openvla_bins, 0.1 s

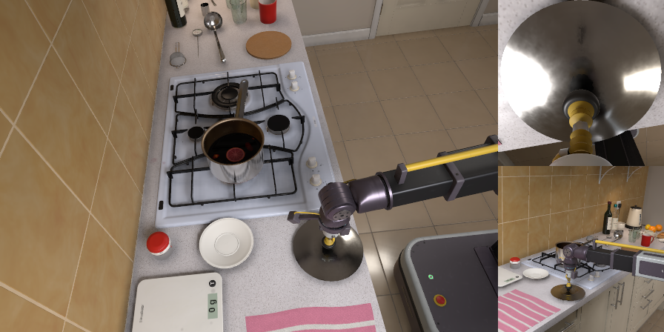R 206 193 922, 9 61 79, -7 -79 61, 0. Camera 1810, -9 -61 -79

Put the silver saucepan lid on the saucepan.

127 122 120 128 128 128 0
